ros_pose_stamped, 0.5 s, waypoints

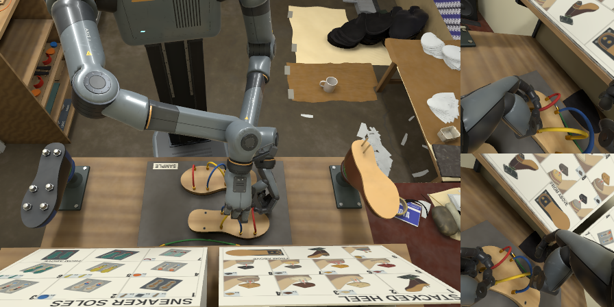R 584 100 157, 3 -18 -98, 99 -15 6, 6, tips 17 30 108, 25 63 109, 6 43 75, -13 40 66. L 568 162 68, 50 -71 -50, -62 -69 37, 0, tips 16 -38 108, 24 -51 110, 6 -45 63, -14 -43 57. Base. Camera 866 6 998, -47 12 -87, 19 98 3
right_pose: {position: {x: 0.5841, y: 0.0998, z: 0.1568}, orientation: {x: 0.758, y: 0.645, z: -0.046, w: 0.077}}
right_gripper: {position: 0.0065}
right_thumb: {thumb_x: 0.0171, thumb_y: 0.0301, thumb_z: 0.1078}
right_index: {index_x: 0.0254, index_y: 0.0627, index_z: 0.1088}
right_middle: {middle_x: 0.0056, middle_y: 0.0434, middle_z: 0.0750}
right_ring: {ring_x: -0.0131, ring_y: 0.0401, ring_z: 0.0665}
left_pose: {position: {x: 0.5675, y: 0.1616, z: 0.0682}, orientation: {x: 0.836, y: -0.221, z: 0.384, w: 0.323}}
left_gripper: {position: 0.0000}
left_thumb: {thumb_x: 0.0158, thumb_y: -0.0384, thumb_z: 0.1077}
left_index: {index_x: 0.0242, index_y: -0.0506, index_z: 0.1099}
left_middle: {middle_x: 0.0056, middle_y: -0.0448, middle_z: 0.0628}
left_ring: {ring_x: -0.0136, ring_y: -0.0431, ring_z: 0.0567}
base: {forward: 0.0000, left: 0.0000, turn_left: 0.000}

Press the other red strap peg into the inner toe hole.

right_pose: {position: {x: 0.5841, y: 0.0998, z: 0.1567}, orientation: {x: 0.758, y: 0.646, z: -0.047, w: 0.077}}
right_thumb: {thumb_x: 0.0177, thumb_y: 0.0300, thumb_z: 0.1075}
right_index: {index_x: 0.0253, index_y: 0.0627, index_z: 0.1088}
right_middle: {middle_x: 0.0056, middle_y: 0.0434, middle_z: 0.0751}
right_ring: {ring_x: -0.0131, ring_y: 0.0401, ring_z: 0.0664}
left_pose: {position: {x: 0.5707, y: 0.1525, z: 0.0566}, orientation: {x: 0.836, y: -0.221, z: 0.384, w: 0.323}}
left_thumb: {thumb_x: 0.0178, thumb_y: -0.0456, thumb_z: 0.1045}
left_index: {index_x: 0.0232, index_y: -0.0417, index_z: 0.1040}
left_middle: {middle_x: 0.0056, middle_y: -0.0448, middle_z: 0.0627}
